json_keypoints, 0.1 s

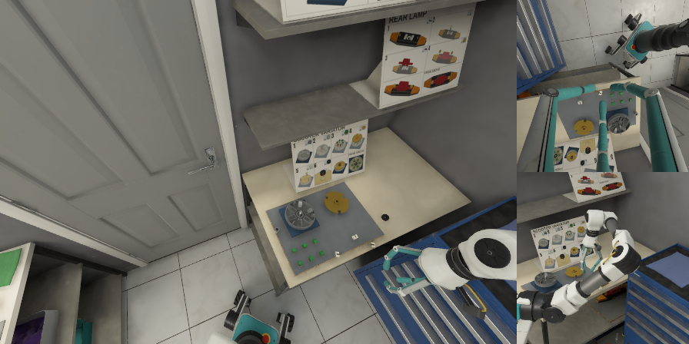R 405 -297 279, -4 13 -99, -9 99 13, 33, tips 0 -23 200, 20 11 200, -20 11 200. Base. Camera 182 20 919, 53 23 -82, 39 -92 -1
{"arm": {"points": [409.6, -312.8, 397.9, 407.6, -323.3, 275.4, 402.8, -270.6, 282.6], "thumb": [0.0, -23.0, 199.6], "index": [20.1, 11.4, 199.5], "middle": [-20.1, 11.4, 199.5]}, "base": [0.0, 0.0, 0.000]}

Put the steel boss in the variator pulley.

{"arm": {"points": [393.9, -314.0, 385.4, 389.9, -300.9, 263.2, 378.1, -252.0, 280.4], "thumb": [0.0, -23.3, 199.9], "index": [20.3, 11.7, 198.9], "middle": [-20.3, 11.7, 198.9]}}
